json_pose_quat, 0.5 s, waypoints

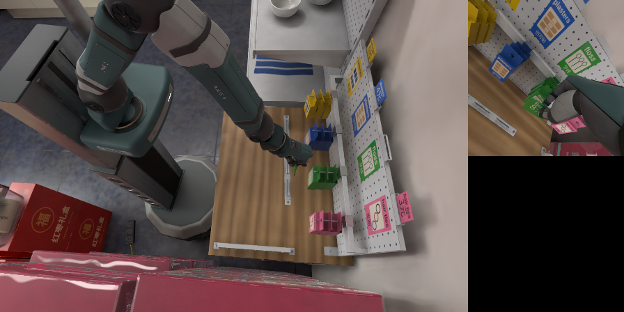R 585 -1 255, 4 -10 -99, 99 12 2, 0, tips 15 41 124, 17 55 125, 7 45 64. Base. Camera 512 -317 981, -16 38 -91, 97 22 -7
{"arm": {"position": [0.585, -0.001, 0.255], "rotation": [0.048, 0.664, 0.746, -0.026], "gripper": 0.000, "thumb": [0.015, 0.041, 0.124], "index": [0.017, 0.055, 0.125], "middle": [0.007, 0.045, 0.064]}, "base": [0.000, 0.000, 0.000]}

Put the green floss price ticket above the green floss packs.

{"arm": {"position": [0.613, -0.005, 0.407], "rotation": [0.051, 0.675, 0.736, -0.016], "thumb": [0.016, 0.047, 0.122], "index": [0.018, 0.049, 0.123]}}
